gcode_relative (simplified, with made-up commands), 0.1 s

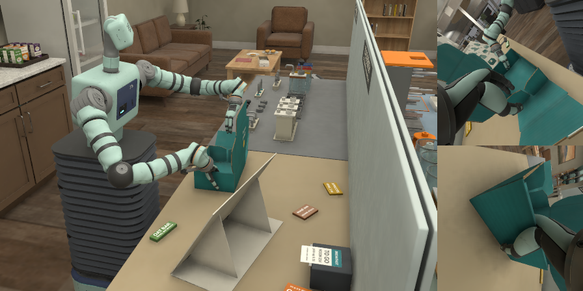R 528 -113 20, 41 -10 -91, 5 100 -8, 9, tips 12 29 103, 18 49 104, 3 52 104. L 504 191 143, 1 -6 -100, -2 100 -6, 32, tips 13 -17 104, 18 -62 105, 3 -62 105. Base. Camera 909 -1549 878, -23 88 -41, 97 25 -1

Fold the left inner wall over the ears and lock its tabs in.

T1 G91 G1 X-0.2 Y0.4 Z0.2 A0.0 B0.0 C0.0 S5.1
T2 G91 G1 X-0.6 Y23.6 Z3.7 A-2.0 B0.0 C0.0 S33.9
